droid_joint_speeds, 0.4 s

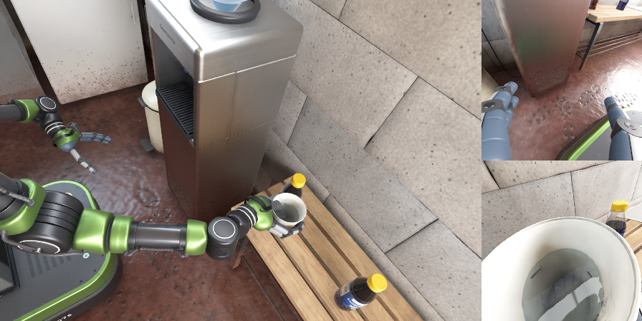R joints 32 13 74 79 -47 24, 695 -489 653, 85 -40 -34, -46 -88 -12, 30, tips 0 -25 145, 12 24 146, -12 22 146. L joints 29 -24 82 60 -94 -12, 325 127 446, 66 -50 -55, -58 -81 4, 126, tips 0 75 145, 12 -74 147, -12 -74 147. Torso joints 393. Camera 301 -647 1335, 42 45 -79, 83 -54 14

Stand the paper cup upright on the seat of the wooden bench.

[-0.03, 0.66, -1.10, 0.51, 0.29, -0.61, 0.87, 0.000, 0.000, 0.000, 0.000, 0.000, 0.000, 0.000, 0.000, 0.000, 0.00, 0.00, 0.00, 0.00, 0.00, 0.00, 0.00, 0.000, 0.000, 0.000, 0.000, 0.000, 0.000, 0.000, 0.000, 0.000, 0.000]
